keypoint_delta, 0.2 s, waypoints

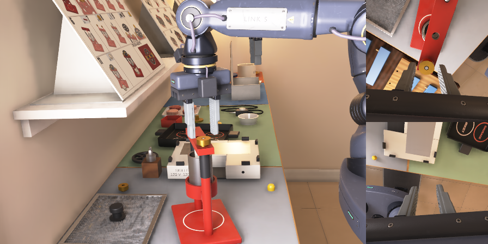R 214 181 1242, 0 100 0, -11 0 99, 32. L 24 248 776, -1 100 1, 94 0 34, 39. Base. Camera 500, -2 28 96, 100 7 0

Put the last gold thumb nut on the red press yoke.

R500500500 L499489512499500520488499505 B500501500
